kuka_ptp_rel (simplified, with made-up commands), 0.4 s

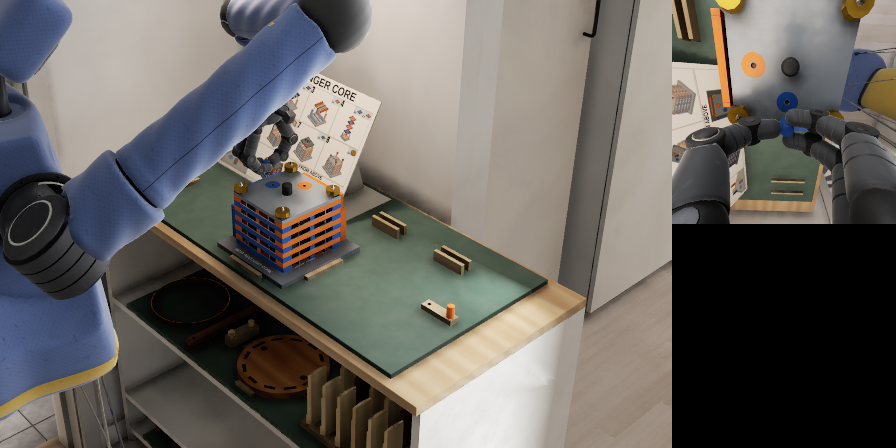R joints 124 6 -107 109 -67 28 0, 604 158 185, 0 -1 -100, -97 -24 0, 2, tips 0 -14 159, 15 11 160, -15 9 160. Torso joints 608. Camera -183 -1652 1247, 40 75 -52, 89 -46 0

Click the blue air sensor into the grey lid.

PTP_REL {A1 -0.33, A2 -0.41, A3 0.03, A4 -0.01, A5 0.09, A6 -0.37, A7 0.40}
GRIP(0.0)
